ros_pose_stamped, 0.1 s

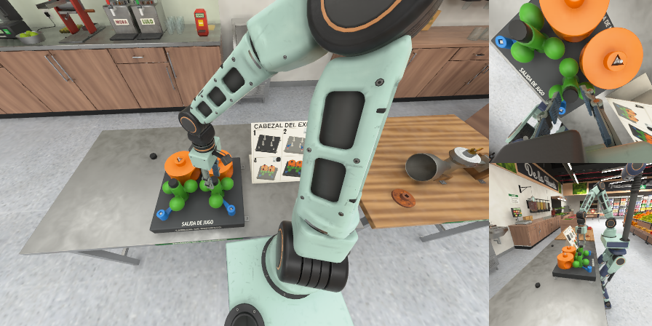R 339 201 138, -1 1 -100, 91 -41 -1, 48. Base. Camera -6 125 671, 60 -8 -80, -13 -99 0
pose: {position: {x: 0.3394, y: 0.2010, z: 0.1379}, orientation: {x: -0.841, y: -0.542, z: 0.001, w: 0.008}}
gripper: {position: 0.0479}
base: {forward: 0.0000, left: 0.0000, turn_left: 0.000}

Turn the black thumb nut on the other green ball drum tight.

pose: {position: {x: 0.3389, y: 0.2010, z: 0.1380}, orientation: {x: -0.693, y: -0.721, z: 0.000, w: 0.005}}
base: {forward: -0.0001, left: 0.0000, turn_left: 0.000}
